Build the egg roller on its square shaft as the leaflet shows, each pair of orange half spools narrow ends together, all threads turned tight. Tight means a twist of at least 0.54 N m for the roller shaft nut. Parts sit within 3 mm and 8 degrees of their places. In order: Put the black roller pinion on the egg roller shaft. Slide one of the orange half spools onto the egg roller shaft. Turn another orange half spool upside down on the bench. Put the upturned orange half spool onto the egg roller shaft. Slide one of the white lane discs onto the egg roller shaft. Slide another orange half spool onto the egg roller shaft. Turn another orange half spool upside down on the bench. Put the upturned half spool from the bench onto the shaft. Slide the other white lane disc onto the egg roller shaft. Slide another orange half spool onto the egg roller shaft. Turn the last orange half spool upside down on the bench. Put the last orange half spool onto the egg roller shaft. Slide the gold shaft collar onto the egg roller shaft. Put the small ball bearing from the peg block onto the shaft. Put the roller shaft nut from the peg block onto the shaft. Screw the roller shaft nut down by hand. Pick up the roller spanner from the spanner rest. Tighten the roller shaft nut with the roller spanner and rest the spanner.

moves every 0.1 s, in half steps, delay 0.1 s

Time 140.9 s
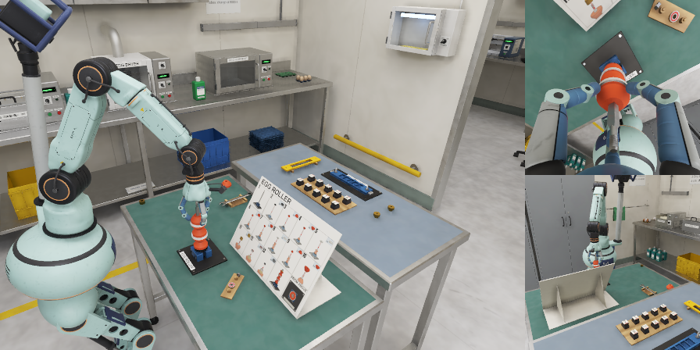C529 R445682502500600500448500415048t500471647i526516646m468518646e380561506

Rt500495500i504503500m496502500
Rt500491500i507503500m494503500
Rt500493500i505502500m498501500
Rm502499500
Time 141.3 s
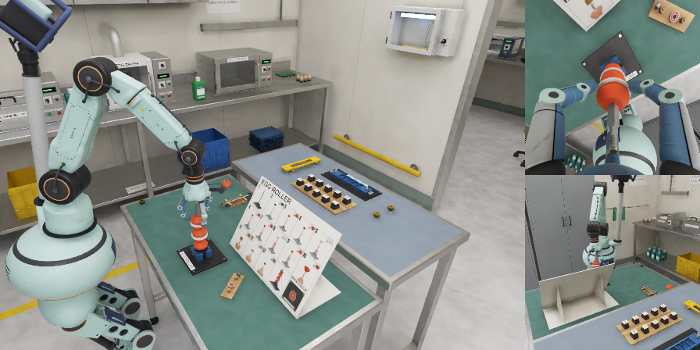C529 R445682502500600500448500415062t500463647i532519646m463521646e380561506

hold
R500498500
R500496500
R500486500
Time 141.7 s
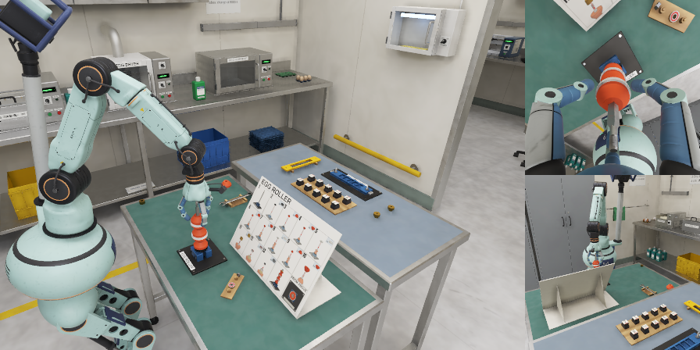C529 R445682502500600500448500415061t500461647i533519646m466519646e380561506

R500472500
R500448500
R499424502
R499408513500494496500
